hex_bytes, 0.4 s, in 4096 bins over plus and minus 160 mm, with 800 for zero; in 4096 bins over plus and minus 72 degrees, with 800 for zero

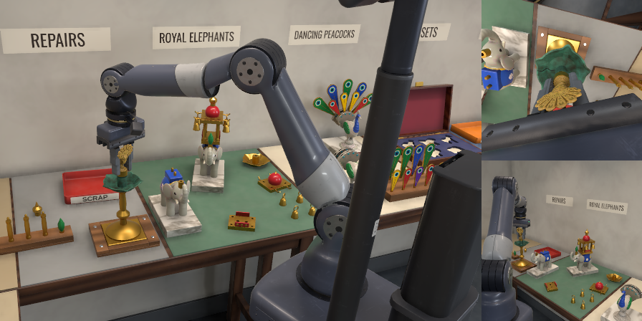R -247 597 1112, -1 100 -1, -61 -1 -80, 27. Base. Camera 807, 4 45 89, 100 -8 0

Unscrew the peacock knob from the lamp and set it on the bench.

7FB8017F0801802287E06800800800
